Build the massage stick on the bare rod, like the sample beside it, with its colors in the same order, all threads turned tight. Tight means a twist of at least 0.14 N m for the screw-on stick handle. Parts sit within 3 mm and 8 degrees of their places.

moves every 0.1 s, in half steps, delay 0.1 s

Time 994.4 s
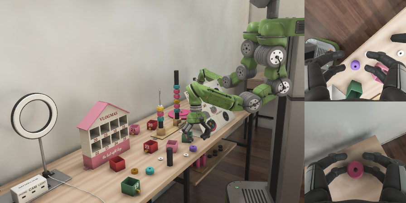C517 R586660820475585546588500548032t518476630i518524630m482526631r482474631e638611723 L552646556502599485401500484046t518531631i518469631m482469630r482531630e623606579

R512424469497492500500i500501500m500497500
R516410451497490500500
R518402435496486499500m500496499r500503499
R515398423496484499500r500504499
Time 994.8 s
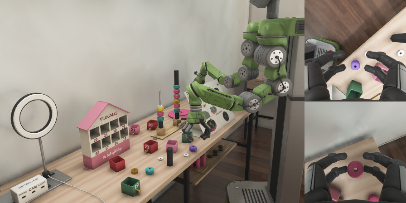C517 R589644813472586543584501553033t518475631i518525631m482526632r482474632e640610720 L552646556502599485401500484046t518531631i518469631m482469630r482531630e623605579

R512402417496482499500
R504406414493480499500m500496498r500504498
R497410411493480499500r500504498
R489412407494482501500
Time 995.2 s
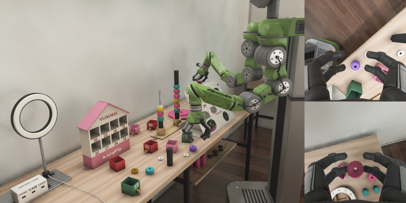C517 R590621792466587535575503566033t518475631i518525631m482526631r482474631e643606712 L552646556502599485401500484046t518531631i518469631m482469630r482531630e623605579

R482414407494482501500m500495498r500504498
R472418406496482499500
R462420406497482500500r500505498 L501498498
R452424409497484500500m500495498
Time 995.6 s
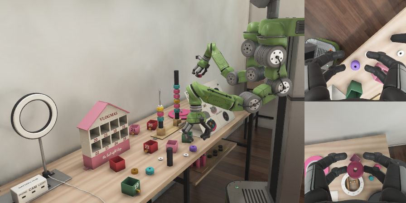C517 R584604773461587529567504575033t518475631i518525631m482526631r482474631e642599707 L552646556502599485401500484046t518531631i518469631m482469630r482531630e623605579

R444428413497484500500
R439432413497486500500
R435434415497486500500m500494498
R429438419499486502500
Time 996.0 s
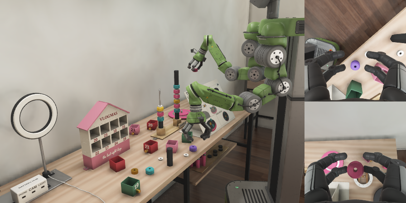C517 R571590754459588524559505581033t518475631i518525631m482526631r482474631e636590703 L552645556502599485401500484046t518531631i518469631m482469630r482531630e623605579

R425440418499488502500
R422444418499488502500r500506499
R421448417500488503500r500506498
R421452417500488503500m500494497
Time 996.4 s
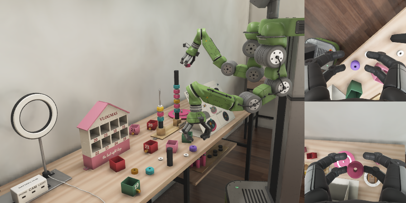C517 R556579739457588521552505585033t518475631i518525631m482526631r482474631e629582700 L552645556502599485401500484046t518531631i518469631m482469630r482531630e623605579

R421454417500490503500
R419456415500490503500m500493497r500506498
R419460413502488501500
R421464409502488501500r500507498
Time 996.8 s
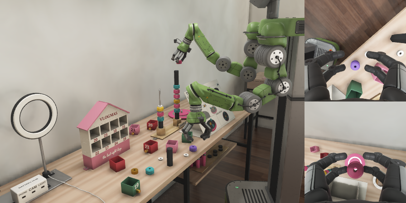C517 R536569718455588518544505590033t518475631i518525631m482525630r482474631e614571694 L552645556502599485401500484046t518531631i518469631m482469630r482531630e623605579

R425468408500488503500m500493498
R429472406500486503500e453466460 Le498502499
R434480399500486503500e458470456 Le497504500
R442486393502486504500
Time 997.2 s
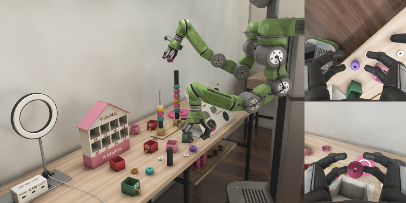C517 R520563697453587514536504593033t518475631i518525631m482525630r482475631e604562685 L552645556502599485401500484046t518531631i518469631m482469630r482531630e623606579

R451496387503484502500
R464504385503484502500
R476514382500484503500
R490522380500484503500m500492498
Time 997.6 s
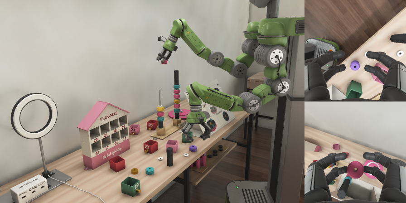C517 R511564672452587511525502597033t518475631i518525631m482525630r482475631e598561673 L551646556502599485401500484046t518531631i518469631m482469630r482531630e623606579

R502528382500482503500r500508498
R509534382502482504500
R517540386502484504500r500508497
R522546392502484501500m500492497
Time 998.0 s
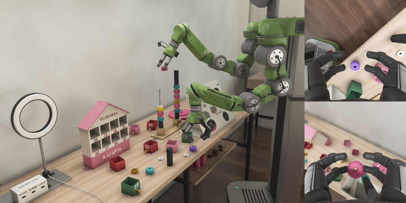C517 R512571646449586506513501599033t518475631i518525631m482525631r482475631e600567661 L552646556502599485401500484046t518531631i518469631m482469630r482531630e623606579

R522550398502484501500
R521550412502486501500
R515544433499490502500
R508536455499494502500
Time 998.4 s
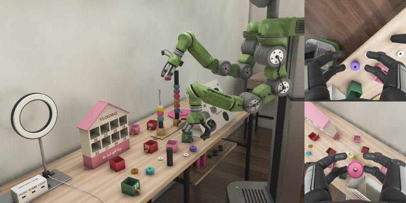C517 R515582627448585502503500600033t518475631i518525631m482525631r482475631e604574653 L552646555502599485401500484046t518531631i518469631m482469630r482531630e623606579

R500526474
R497514490
hold
R502498501m500491496
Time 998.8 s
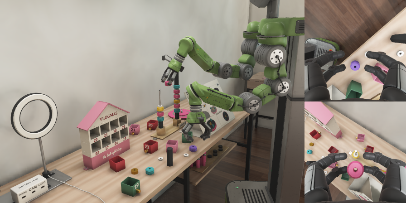C517 R515586623448585501502500600033t518475631i518525631m482525631r482475631e604576652 L551646556502599485401500484046t518531631i518469631m482469630r482531630e623606579

hold
hold
Rr500508496
R503500502
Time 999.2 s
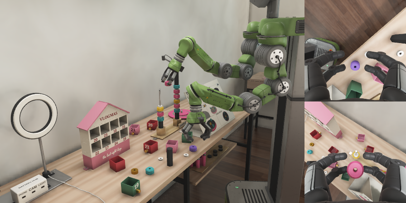C517 R515586623447585501502500600033t518475631i518525631m482525631r482475631e604576652 L552646556502599485401500484046t518531631i518469631m482469630r482531630e623606579

R505500507
Rr500509497
hold
hold
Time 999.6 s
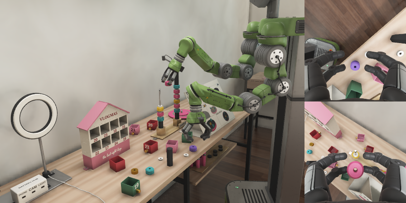C517 R515586623447585501502500600033t518475631i518525631m482525631r482475630e604576652 L552646556502599485401500484046t518531631i518469631m482469630r482531630e623606579

R485500503
R466502504
R456504504
R456506504
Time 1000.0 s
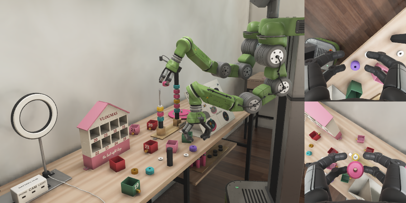C517 R510586624448585501502500600033t518475631i518525631m482525631r482475630e602575652 L552646555502599485401500484046t518531631i518469631m482469630r482531630e623606579

R463506504
R476506504
R490506503
R498510503r500510498
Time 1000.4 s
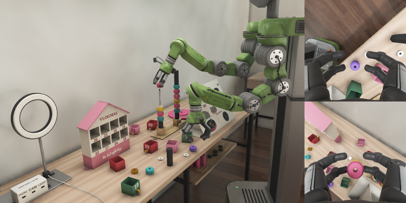C517 R502589624448585501502500600033t518475631i518525631m482525631r482475630e597572652 L551646556502599485401500484046t518531631i518469631m482469630r482531630e623606579

R500510503
R502512501
R502514501
R503518502
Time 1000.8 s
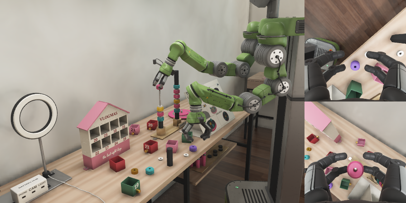C517 R502591624448585501502500600033t518475631i518525631m482525631r482475631e597573652 L552646556502599485401500484046t518531631i518469631m482469630r482531630e623606579

R503524502
R503530502r500510496
R503540502499498507500
R504548501500500516500m500491496
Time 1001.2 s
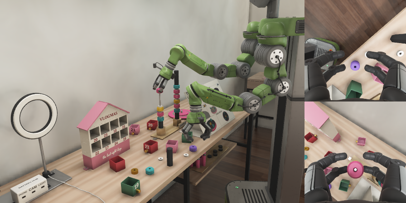C517 R502598624446584501502500600033t518475631i518525631m482525631r482475631e599579653 L552646555502599485401500484046t518531631i518469631m482469630r482531630e623606579

R506554502501500521500
R507556501500500523500m500490496
R506552502501500518500
R503540502500500510500
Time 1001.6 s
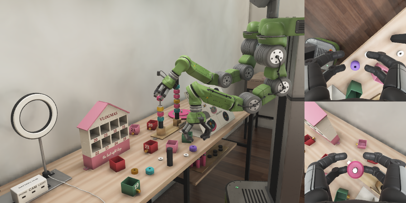C517 R502610624434575501502500600033t518475631i518525631m482525630r482475631e607593655 L552646556502599485401500484046t518531631i518469631m482469630r482531630e623606579

R502526501499500504500
R502516501r500509496
R503508502
hold
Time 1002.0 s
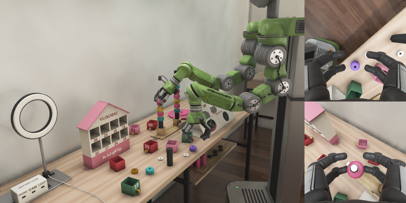C517 R502614624433574501502500600033t518475631i518525631m482525630r482475631e609596655 L551646556502599485401500484046t518531631i518469631m482469630r482531630e623606579

Rr500509496
hold
Rt500497500i500503500m500493497r500506496 L497500500
Rt500492501i500508501m500498499r500501498 L479512494
Rm500500498r500499498 L460526489
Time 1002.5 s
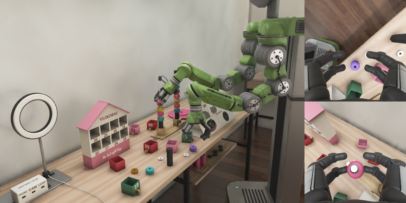C517 R502614624433574501502500600036t518474631i518526631m482525630r482475630e609596655 L551646555502599485401500484046t518531631i518469631m482469630r482531630e621606578

Rm500501498r500499499 L448530485
R504494501t500499500m500502499r500498500 L448530485
R514478501m500503501r500497501 L465526490
R523458500498502499500m500504501r500496501 L487522497
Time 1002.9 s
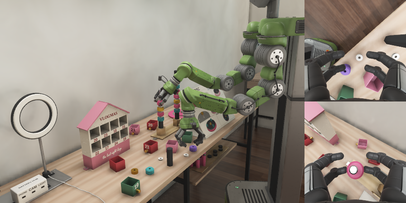C517 R503613624433574501502500600049t518468632i518532631m482527629r482472629e609596655 L540653552503599486401501484046t518531631i518469631m482469630r482531630e612608576

R520428501498506496500m500504502r500496502 L502512501
R512404504495510493500 L503502502
R499386514493516489500m500502501r500498501
R488382531493520487500
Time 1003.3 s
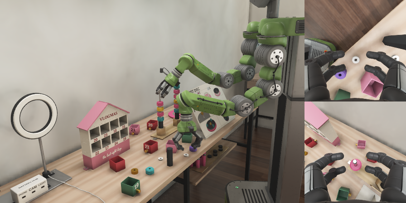C517 R506597624436576503507503600049t518468632i518532631m482531631r482468631e604585653 L539655552502599485401500484046t518531631i518469631m482469630r482531630e612609576

R487386558490524487500
R495402583490524487500
R512428604492522488500
R527448618493520489500
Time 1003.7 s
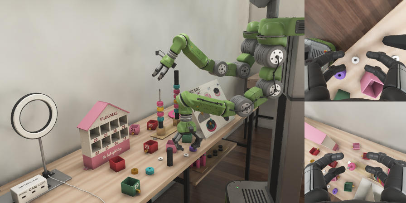C517 R503577635443582507522507597049t518468632i518532631m482532631r482468631e598571655 L539656552502599486401500484046t518531631i518469631m482469630r482531630e612609576

R537470624495518491500
R544486622496516492500
R550496621496514492500
R554502622496512492500
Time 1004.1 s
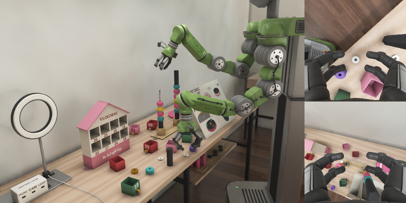C517 R510570660450586510536510593049t518468632i518532631m482532631r482468631e599567667 L539655552502599485401500484046t518531631i518469631m482469630r482531630e612609576

R557510622498512493500
R558514620498512493500
R561518617499512494500
R562522615499510494500
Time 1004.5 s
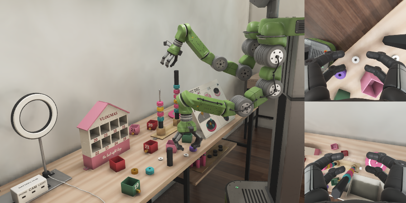C517 R523571689455588512545512589049t518468632i518532631m482532631r482468631e609570683 L539656552502599486401500484046t518531631i518469631m482469630r482531630e612609576

R566526613499510494500
R567528612499510494500e535524546
R568532610499512494500e534528544 Le497498500
R568534610499512494500e536524541
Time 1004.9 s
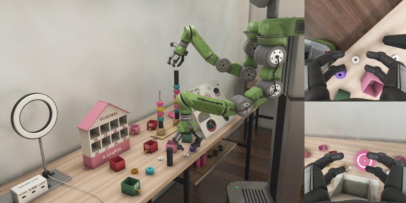C517 R535576710458590513551511585049t518468632i518532631m482532631r482468631e616574690 L539655552502599485401500484046t518531631i518469631m482469630r482531630e612609576

R571536607499510494500e541520535
R573540604499510494500e541522532
R576542601499512494500e538526530 Le497500500
R577546596499512494500
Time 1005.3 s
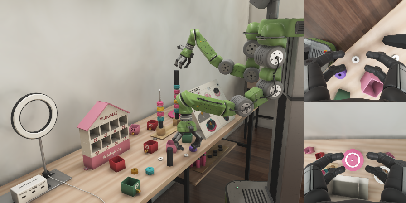C517 R550584733462591515558511581049t518468632i518532631m482532631r482468631e625579699 L539655552502599485401500484046t518531631i518469631m482469630r482531630e612609576

R578548592499512494500
R579552588499512494500
R582556583502514494500
R583560579502514494500
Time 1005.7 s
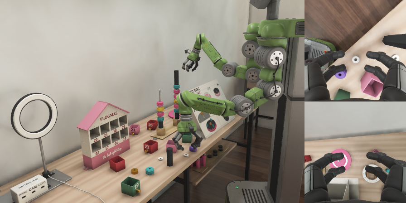C517 R569596755467593518566509575049t518468632i518532631m482532631r482468631e635588705 L539655552502599485401500484046t518531631i518469631m482469630r482531630e612609576

R585564573501514496500
R589568568501514496500
R590570561502516494500
R590574554502516494500
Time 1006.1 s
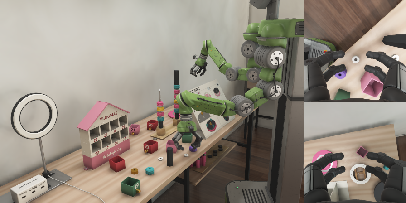C517 R585608769471593521572507568049t518468632i518532631m482532631r482468631e641594706 L539655552502599485401500484046t518531631i518469631m482469630r482531630e612609576

R591578549502516494500
R590580544504518495500
R588580534504518495500
R583576527504516495500
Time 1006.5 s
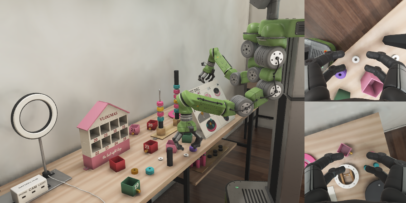C517 R604625780477594525580504559049t518468632i518532631m482532631r482468631e649604704 L539655552502599485401500484046t518531631i518469631m482469630r482531630e612609576

R571566520502512497500
R556552513502510497500
R538536507502508497500
R523522503
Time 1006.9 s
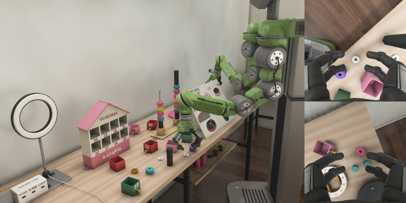C517 R620640785482594529586501551049t518468632i518532631m482532631r482468631e654611700 L539655552502599485401500484046t518531631i518469631m482469630r482531630e612609576

R513510500501502498500
R506502499
hold
hold
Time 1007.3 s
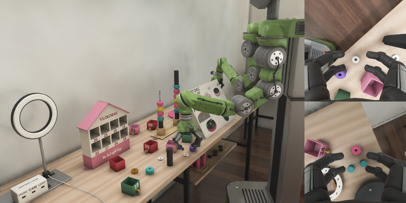C517 R623643786483594530587500549049t518468632i518532631m482532631r482468631e655612699 L539655552502599485401500484046t518531631i518469631m482469630r482531630e612609576

hold
hold
R500498497
hold
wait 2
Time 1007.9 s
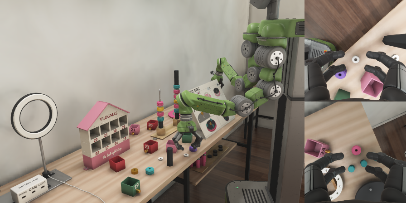C517 R622642786483594530587500549049t518468632i518532631m482532631r482468631e655612699 L539655552502599485401500484046t518531631i518469631m482469630r482531630e612609576

L498512499t500496500i500505500m500505500r500495500
L497528500
L497540500t500495500i500505500
L497544500t500498499i500502499
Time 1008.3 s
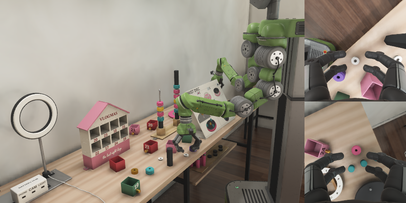C517 R622642786483594530587500549049t518468632i518532631m482532631r482468631e655612699 L539659552502599485401500484039t518528631i518473631m482473630r482527630e612610576

L500540500t500496498i500505498m500505498r500495498
L503528500t500502500i500501500m500501500r500499500
L503518500t500499500i500504499m500503499r500497499
L503512500t500500501i500498501m500498501r500502501
